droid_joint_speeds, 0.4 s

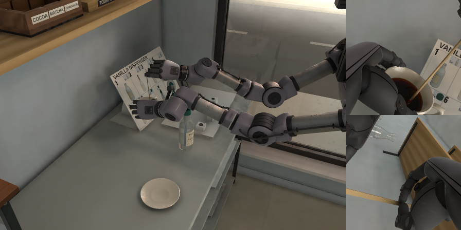R joints 51 -17 65 56 -26 -122, 822 7 1124, 100 1 -6, 3 86 51, 0, tips 15 37 109, 21 51 109, 5 45 65, -12 42 57, -28 39 52. L joints 55 -11 51 22 -44 39, 810 41 995, 30 -80 -51, -94 -34 -3, 84, tips 14 3 125, 25 -98 126, 5 -94 126, -15 -91 121, -37 -90 109. Torso joints 400. Base. Camera 389 1059 1694, 24 -79 -57, -96 -29 0

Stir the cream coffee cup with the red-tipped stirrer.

[0.28, 0.01, -0.51, 0.47, 0.18, -0.46, 1.00, 0.000, 0.000, 0.000, 0.000, 0.000, 0.000, 0.000, 0.000, 0.000, 0.000, 0.000, 0.000, 0.000, 0.000, 0.000, 0.00, 0.00, 0.00, 0.00, 0.00, 0.00, 0.28, 0.000, 0.000, 0.000, 0.000, 0.000, 0.000, 0.000, 0.000, 0.000, 0.000, 0.000, 0.000, 0.000, 0.000, 0.000, 0.000, 0.000, 0.000, 0.000]
